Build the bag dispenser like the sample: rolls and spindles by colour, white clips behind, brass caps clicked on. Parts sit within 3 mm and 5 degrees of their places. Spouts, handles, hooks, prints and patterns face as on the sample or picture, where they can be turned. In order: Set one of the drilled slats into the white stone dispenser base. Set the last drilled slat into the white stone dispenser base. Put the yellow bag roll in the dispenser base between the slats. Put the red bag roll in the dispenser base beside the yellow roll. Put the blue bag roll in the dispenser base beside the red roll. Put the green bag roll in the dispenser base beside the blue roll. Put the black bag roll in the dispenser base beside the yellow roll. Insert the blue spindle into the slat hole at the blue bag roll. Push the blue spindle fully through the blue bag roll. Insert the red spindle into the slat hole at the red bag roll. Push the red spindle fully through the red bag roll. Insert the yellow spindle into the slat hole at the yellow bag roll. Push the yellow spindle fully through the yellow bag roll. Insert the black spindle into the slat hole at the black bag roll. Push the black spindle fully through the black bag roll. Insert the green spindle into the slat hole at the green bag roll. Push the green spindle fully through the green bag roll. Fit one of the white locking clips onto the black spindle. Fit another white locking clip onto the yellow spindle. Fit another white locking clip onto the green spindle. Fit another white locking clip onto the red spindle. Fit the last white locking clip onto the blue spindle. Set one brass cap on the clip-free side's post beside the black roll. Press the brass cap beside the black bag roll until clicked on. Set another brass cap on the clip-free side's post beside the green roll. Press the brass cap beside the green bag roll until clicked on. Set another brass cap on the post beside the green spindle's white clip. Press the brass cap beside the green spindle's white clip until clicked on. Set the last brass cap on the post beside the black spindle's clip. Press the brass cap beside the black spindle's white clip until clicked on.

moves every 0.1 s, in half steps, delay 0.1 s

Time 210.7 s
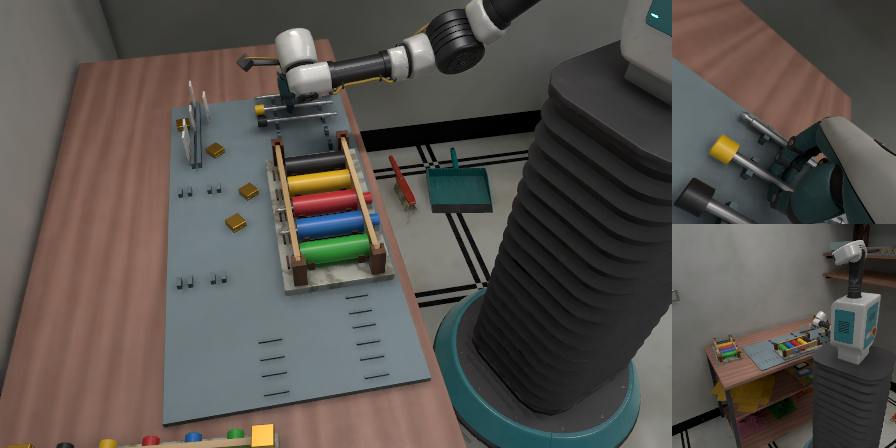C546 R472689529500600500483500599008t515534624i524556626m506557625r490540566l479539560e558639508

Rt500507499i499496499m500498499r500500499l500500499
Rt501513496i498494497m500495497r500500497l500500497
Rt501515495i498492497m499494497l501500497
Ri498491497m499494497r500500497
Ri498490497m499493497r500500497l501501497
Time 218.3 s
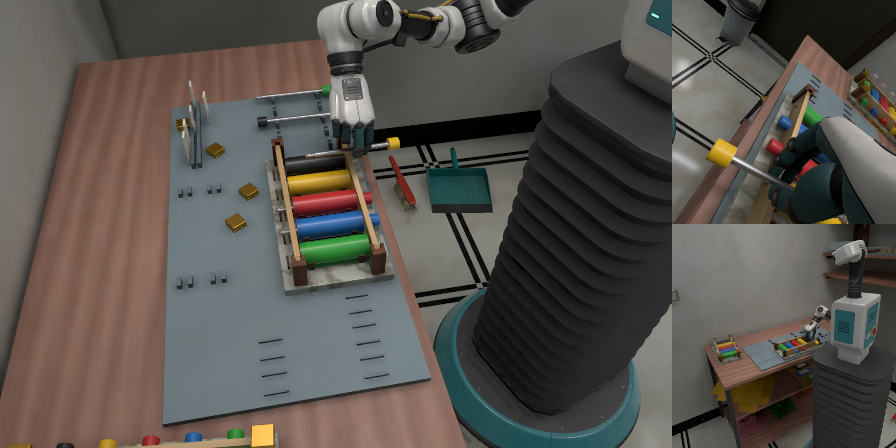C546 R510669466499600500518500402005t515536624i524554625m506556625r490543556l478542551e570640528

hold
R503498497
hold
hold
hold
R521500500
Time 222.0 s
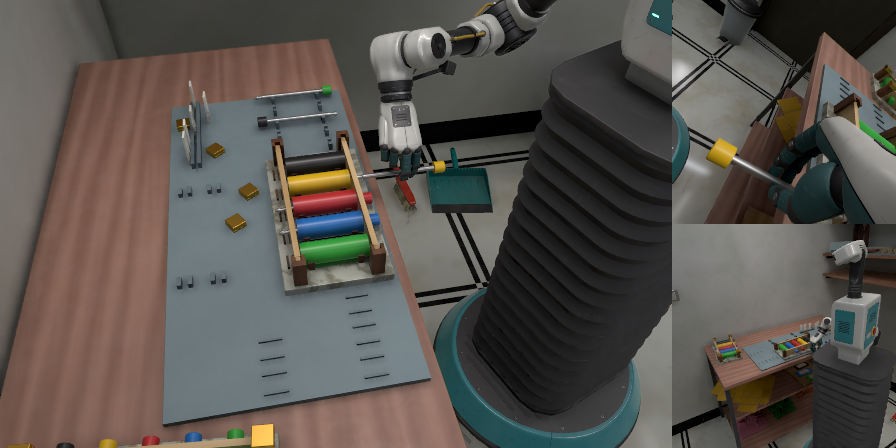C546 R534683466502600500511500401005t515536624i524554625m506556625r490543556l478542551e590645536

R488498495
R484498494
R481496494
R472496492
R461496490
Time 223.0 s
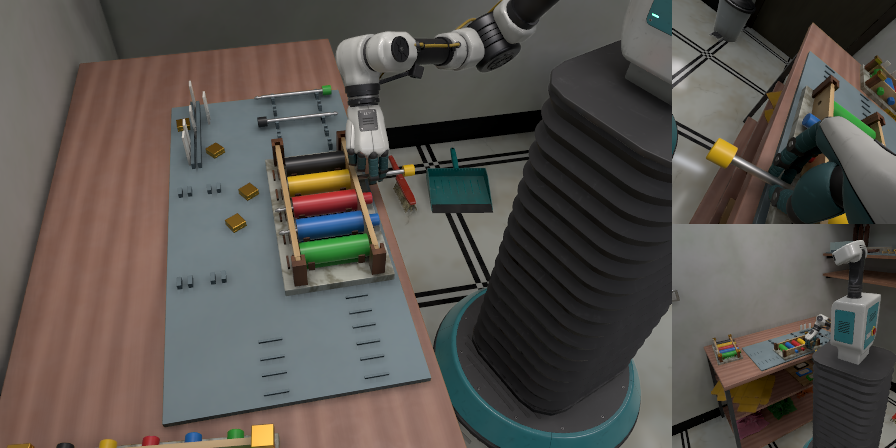C546 R515683462502600500511500401005t515536624i524554625m506556625r490543556l478542551e578647521

hold
hold
R501496498
hold
R501498498t501507498i499495498m500497498
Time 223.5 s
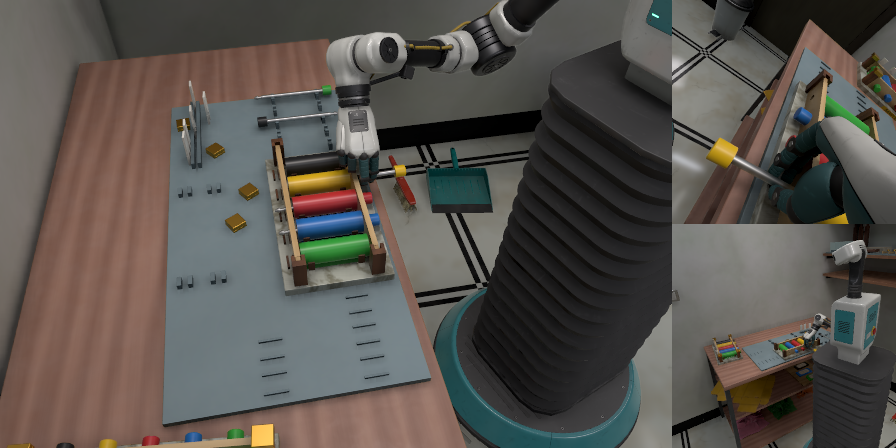C546 R514683462502600500511500401005t515536624i524554625m506556625r490543556l478542551e577647520

Rt499500500i500499500m500499500
Rt500498500i500502500m500502500
Rt500497500i500504500m500504500
hold
Ri500505500m500503500r500499501l500500501
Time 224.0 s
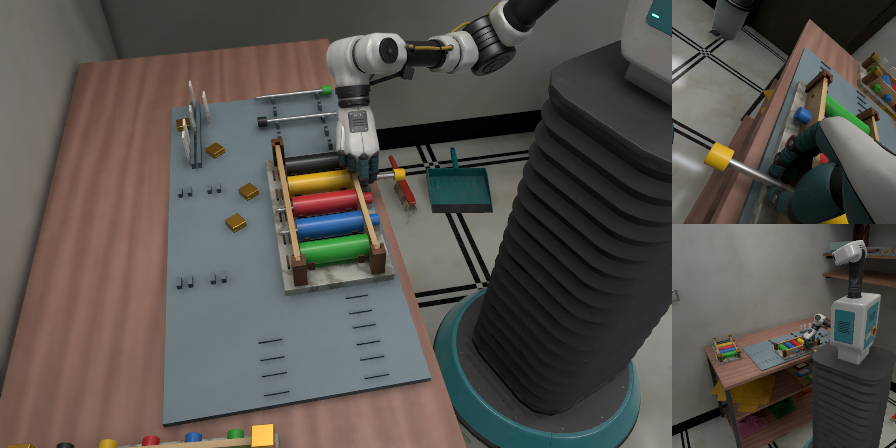C546 R514683462502600500511500401012t514532624i524558625m506560625r490543556l478542551e577647520

Rt501500500m500502500r500498504l500498504
Rl501497504
Rr500499507l500499504
R503498500r500499505l500500502
Rr500500504l500500502
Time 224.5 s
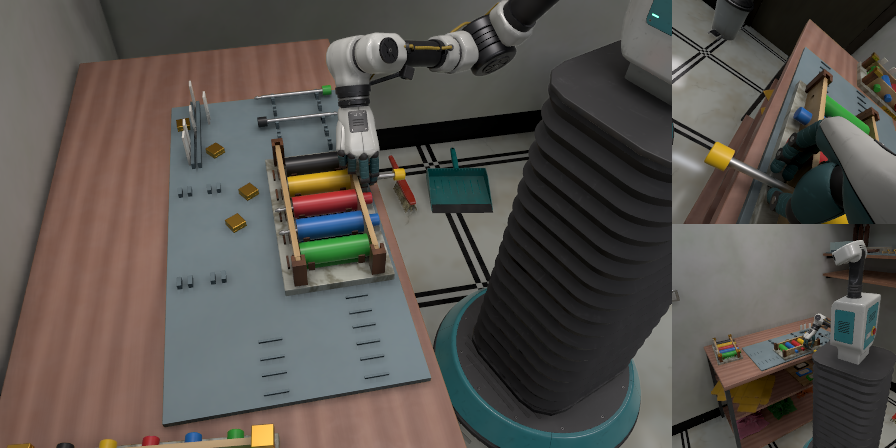C546 R514683462502600500511500401014t515532624i524561625m506561625r490541563l478540556e577647520

Rr500500502
Rr500500502l501500502
hold
Rl500500502
R504494498
R511478502l500500501
R522460505
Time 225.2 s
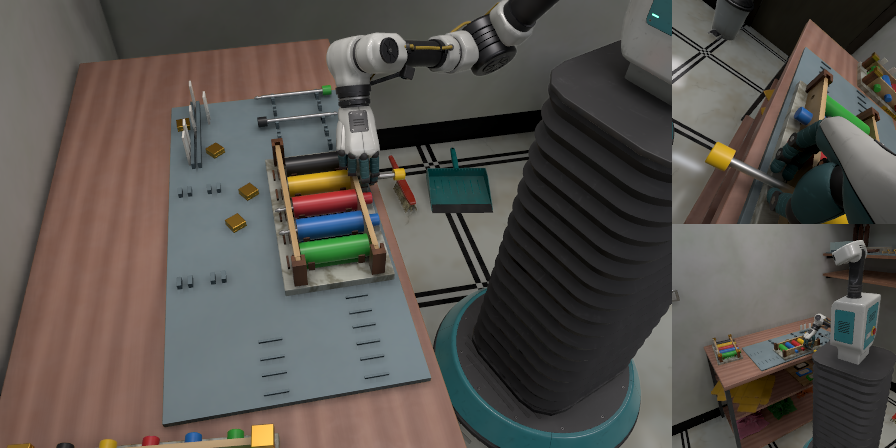C546 R514683462502600500511500401014t515532624i524561625m506561625r490540566l478539559e577647521

R548448515500496500500l501500501
R574450524500494503500
R590468530500492503500
R589490529500492500500
R571524522498494499500
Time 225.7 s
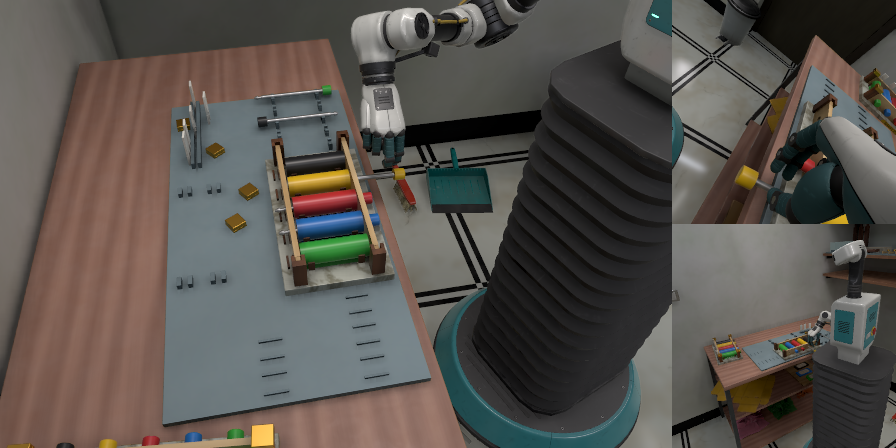C546 R531674468500600501516501401014t515532624i524561625m506561625r490540566l479539560e583636543

R549550513498496499500
R527560505
R510554501
R493530496
R481506494
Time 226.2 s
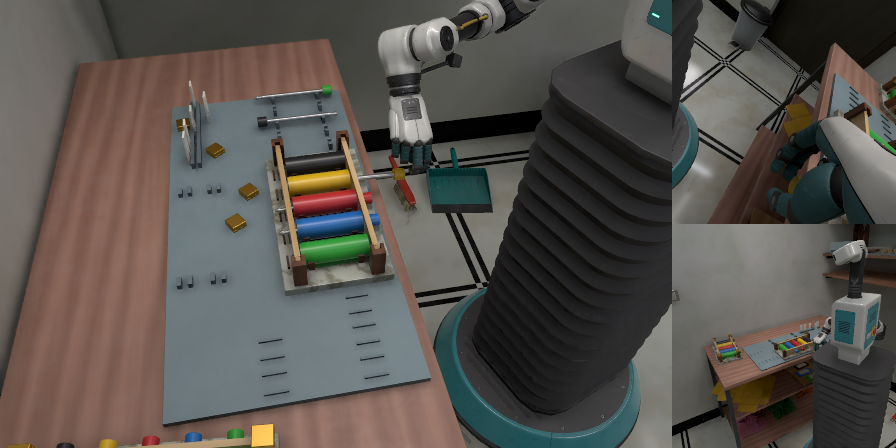C546 R538685470500600500518500402014t515532624i524561625m506561625r490540566l479539560e592640543

R471488494
R470486492
R470486492
R469490490
R467496490
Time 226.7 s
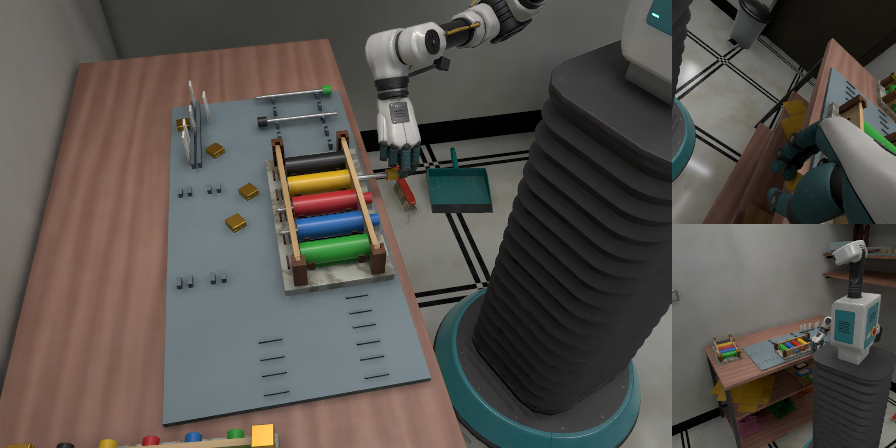C546 R531683469500600500518500402015t515532624i524561625m506561625r490540566l479539560e587642539

R464502490
R468502494
R478500495
R483498496
R485496495
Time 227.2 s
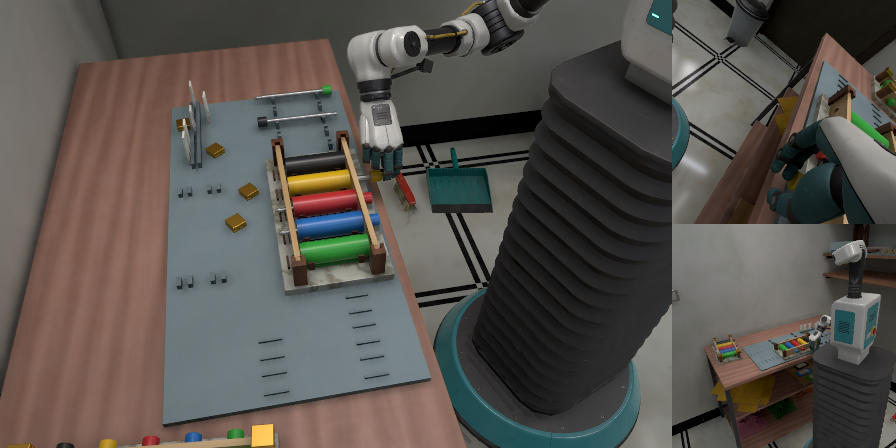C546 R523684468501600500518500402014t515532624i524561625m506561625r490540566l479539560e583644532

R491496495
hold
hold
hold
R485498495
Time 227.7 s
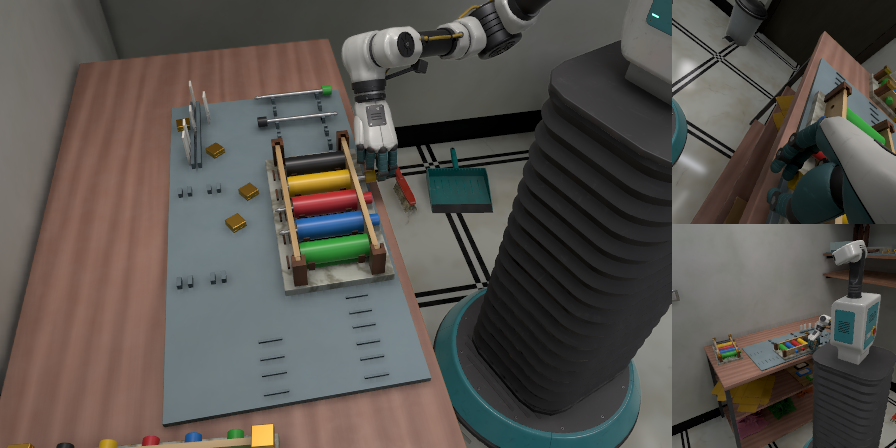C546 R522684467500600500518500402014t515532624i524561625m506561625r490540566l479539560e582645531

R471498494
R467498493
R475498495
R488496495
R495496496
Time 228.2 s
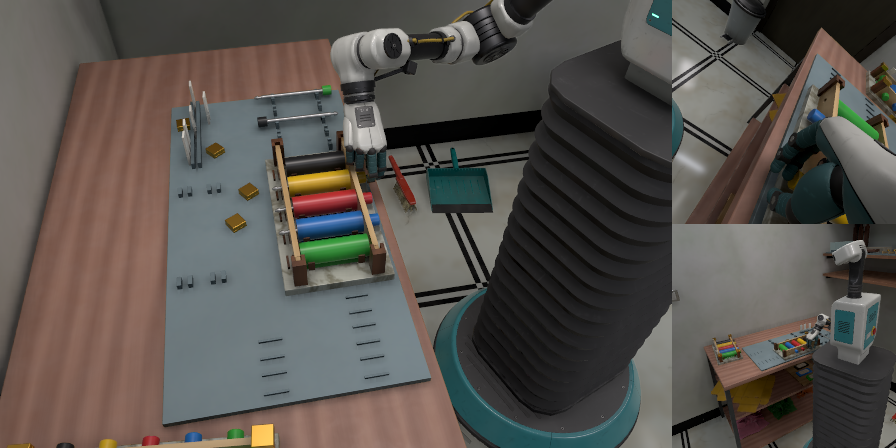C546 R516684466501600500518500402014t515532624i524561625m506561625r490540566l479539560e578645526

hold
hold
R506494500
R511488499t500499500i500501500m499501500
R509468502500502500500
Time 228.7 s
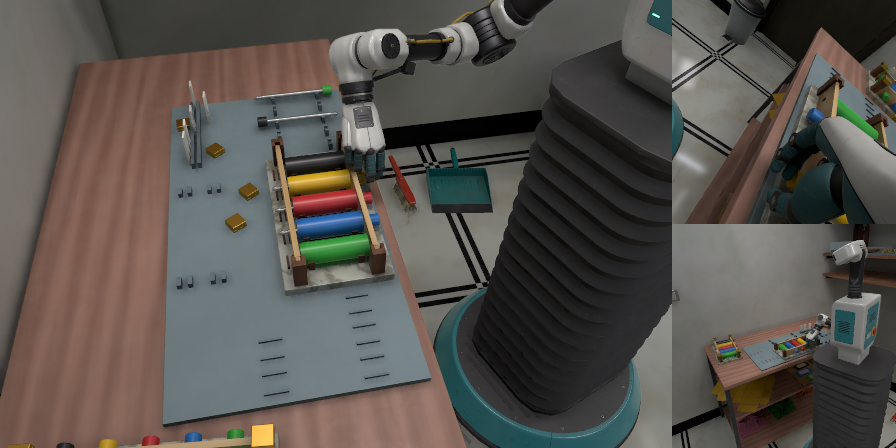C546 R517683466500600500518500402015t515532624i524561625m506562625r490540566l479539560e578645527

R502448504500508500500m500501500
R491434513500526500500
R483434523500544500500
R475452532500558500500
R471472533500566500500
